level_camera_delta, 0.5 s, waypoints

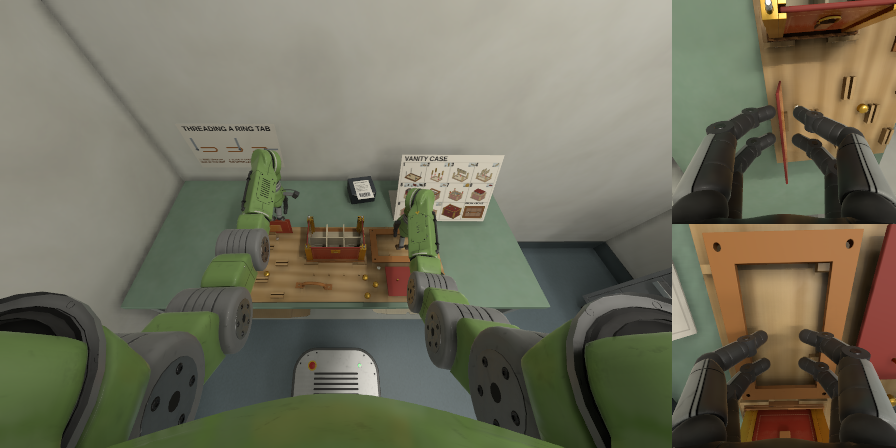R 268 808 459, 0 100 -1, 0 -1 -100, 34, tips 18 -25 146, 18 25 147, -18 25 146, -18 -25 146. L -225 720 528, -4 100 -5, -10 -5 -99, 18, tips 18 17 146, 18 -17 147, -18 -17 147, -18 18 146. Base. Head 0 56. Camera 873, 0 83 56, 100 0 0

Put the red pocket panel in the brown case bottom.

R500500499500500500500t500500500i500501500m500500500r500500500 L478518506500488499501t500500500i500500500m500499499r500500500 B500500500 E501500
